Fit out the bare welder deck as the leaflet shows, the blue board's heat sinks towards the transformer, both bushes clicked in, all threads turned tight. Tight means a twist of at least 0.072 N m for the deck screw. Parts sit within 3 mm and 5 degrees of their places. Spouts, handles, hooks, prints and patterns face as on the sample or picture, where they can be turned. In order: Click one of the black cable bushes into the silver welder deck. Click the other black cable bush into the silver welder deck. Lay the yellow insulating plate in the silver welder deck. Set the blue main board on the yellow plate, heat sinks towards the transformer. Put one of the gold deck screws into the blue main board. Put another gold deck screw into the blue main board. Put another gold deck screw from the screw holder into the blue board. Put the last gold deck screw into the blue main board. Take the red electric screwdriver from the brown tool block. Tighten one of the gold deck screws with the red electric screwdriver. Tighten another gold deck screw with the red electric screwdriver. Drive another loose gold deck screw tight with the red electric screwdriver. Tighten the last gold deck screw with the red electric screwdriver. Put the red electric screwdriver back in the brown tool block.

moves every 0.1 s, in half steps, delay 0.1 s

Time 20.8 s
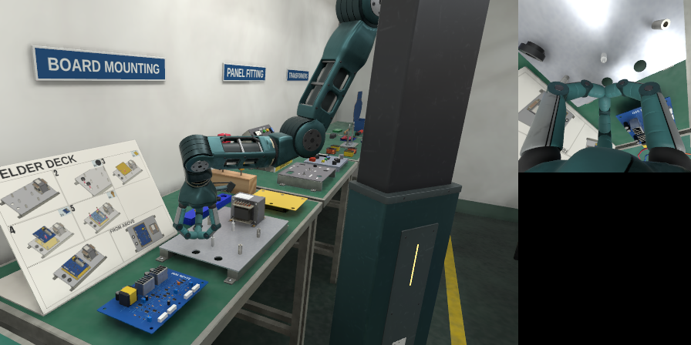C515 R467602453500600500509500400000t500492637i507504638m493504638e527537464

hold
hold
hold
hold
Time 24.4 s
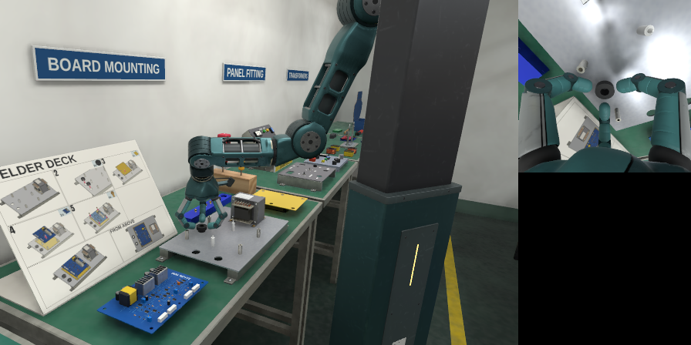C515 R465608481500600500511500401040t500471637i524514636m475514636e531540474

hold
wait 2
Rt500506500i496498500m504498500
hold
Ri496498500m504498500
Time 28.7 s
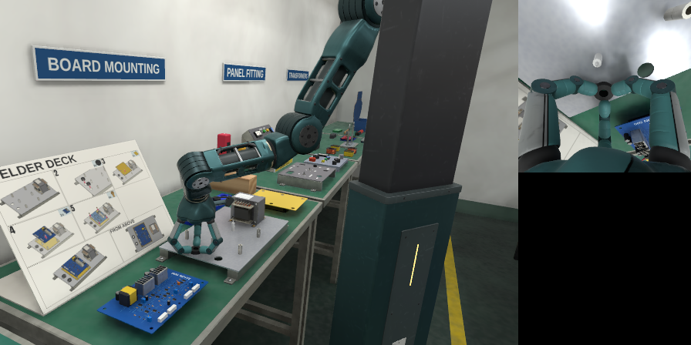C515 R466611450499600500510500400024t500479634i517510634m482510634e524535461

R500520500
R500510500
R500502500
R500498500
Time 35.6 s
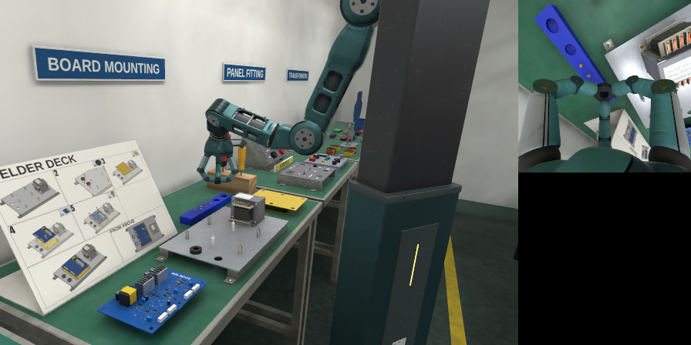C515 R471588523499600501509501400024t500480636i518510635m483510636e535541486

R514506385
R514510385
R512512386
R513516388498502499500
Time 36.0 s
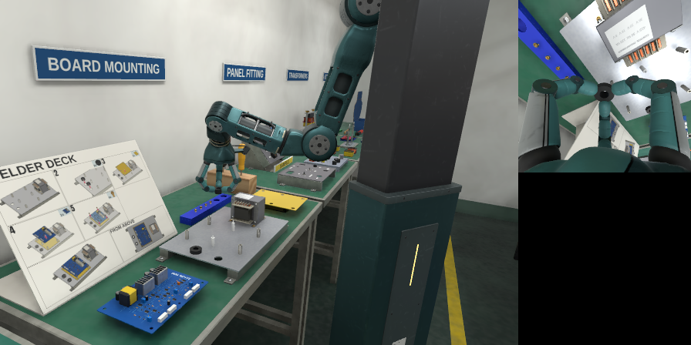C515 R474588499500600500508500400024t500480636i518510635m483510636e541543480

R513520388
R513520388
R513522388500502500500
R513526388
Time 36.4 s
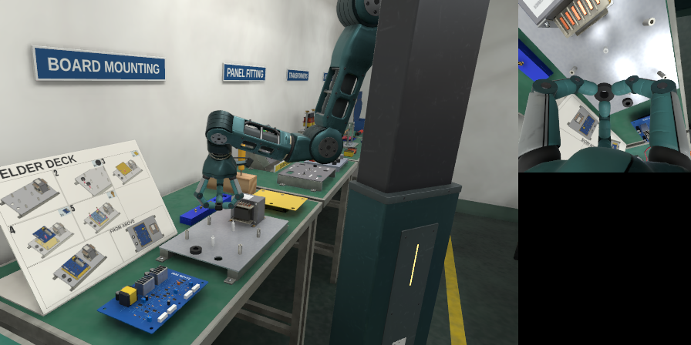C515 R477592475500600500507500400024t500480636i518510635m483510636e542543474

R511532390
R511538395
R511542416
R506542444
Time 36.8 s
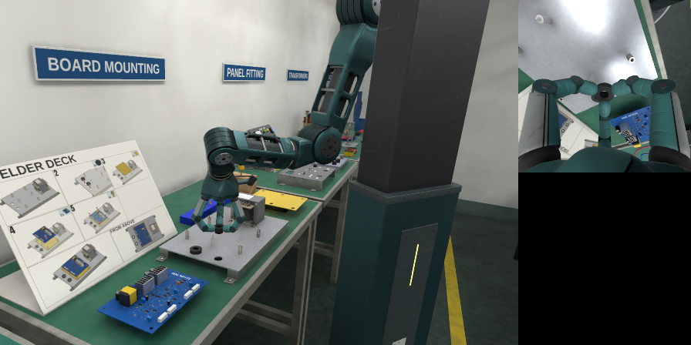C515 R480599452500600501506501400024t500480636i518510635m483510636e538541467

R502532472
hold
R500502500
hold
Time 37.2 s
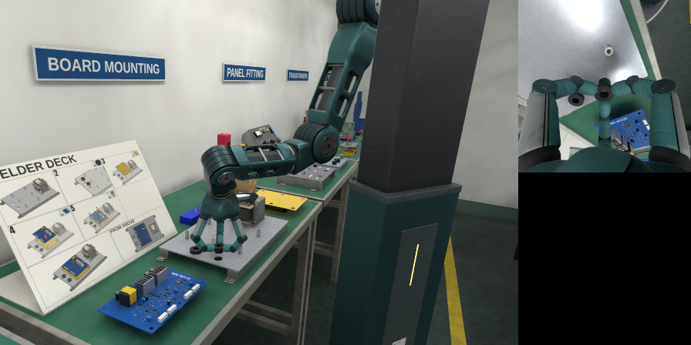C515 R481605444500600501506501400024t500480636i518510635m483510636e536540463

hold
R499514498t500514491i481488486m520487484
R499528498t500517488i477486481m523485479
R499528498i477486480m524485478
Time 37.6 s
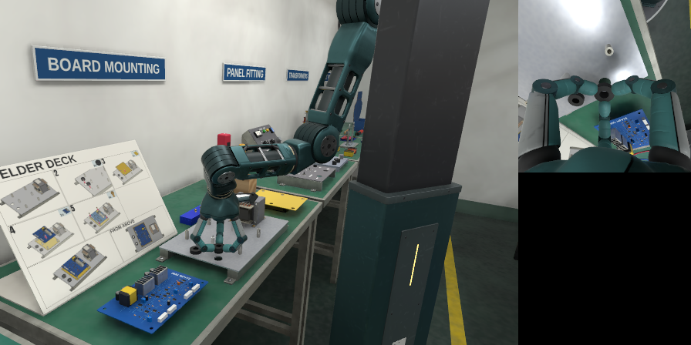C515 R481606444500600500506500400024t500480636i518510636m483510636e536540463

R500522500i477486480m524485478
R500518500t500517487i477486480m524485478
R500516500i477486480m524485478
R502518499
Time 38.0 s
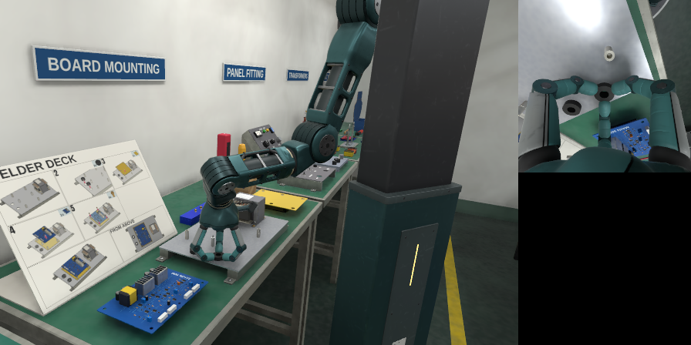C515 R481611444500600500506500400024t500480635i518510636m483510636e535539462

R502524499
R500526500
R500528500499500498500
R500528500
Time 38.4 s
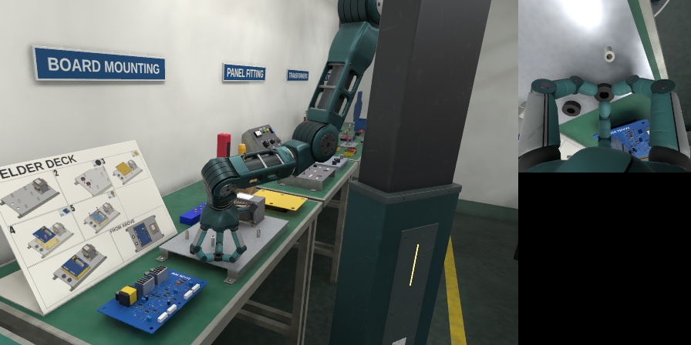C515 R481612444499600500506500400024t500479634i518510635m483510635e535539462

R500526500
R500518500m524486480
R500510500
R500502500
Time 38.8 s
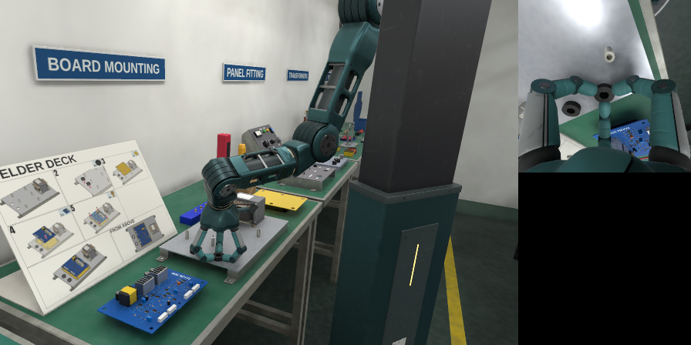C515 R481612444499600500506500400024t500479634i518510634m483510635e535539462

R500496500
R500496500
R500496500i476486479
hold
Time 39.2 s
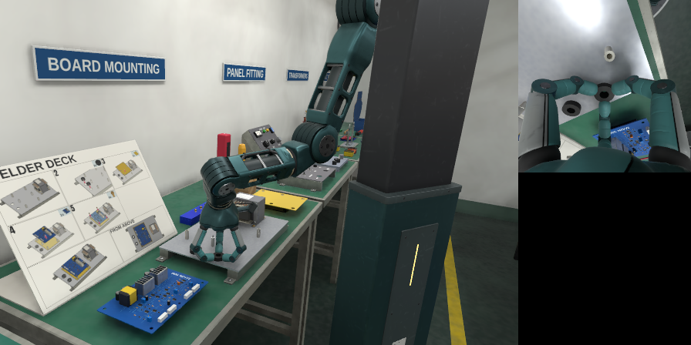C515 R481611444500600500506500400024t500480635i518510636m483510636e535540463

hold
R500498500t500509495i486492491m514492491
Rt500500499i499500500m501500500
Rt500499500i501500500m499500500
Rt500498500i501501500m499501500
R500498500t500498500i502501500m498501500
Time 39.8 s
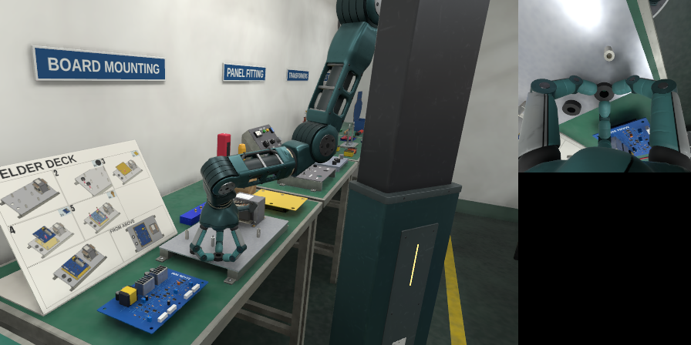C515 R481611444500600500506500400026t500478635i519511636m482511636e535540463

R500492500t500497500m498501500
R502474501t500494500i505503500m495503500
R504454507t500495501m495503500
R512436528497496505500
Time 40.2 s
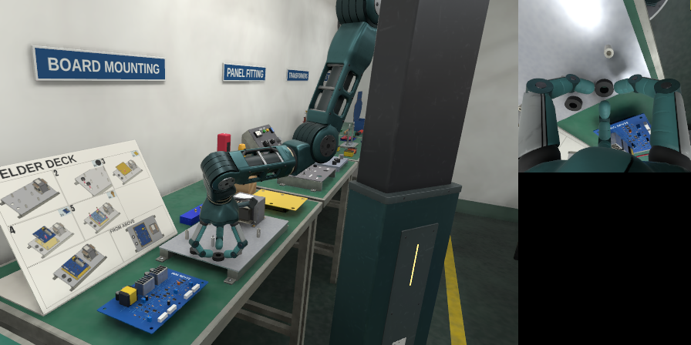C515 R481607444500600500506500400035t500473636i522513636m478513636e536540463

R522428552495492510500
R533436578497492511500
R540450593
R542466600502502499500
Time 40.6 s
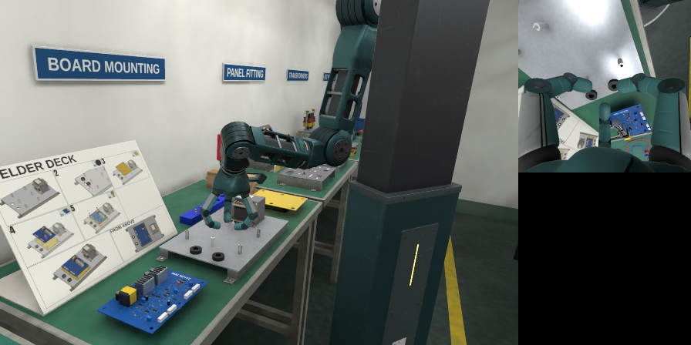C515 R486593456494600497511498401040t500471636i524514637m476514636e546543471

R541476605505506494500
R541484605503510491500
R541490605503510489500
R544494606502508491500
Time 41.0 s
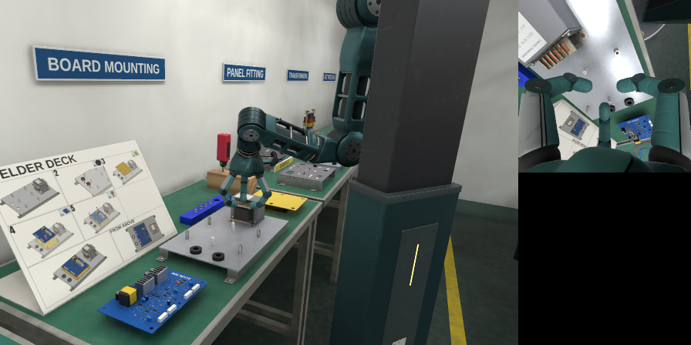C515 R495588478498600498506498400040t500471636i524514637m476514636e558545479

R544496608
R544500606501502498500
R544502606
R544504606502502499500
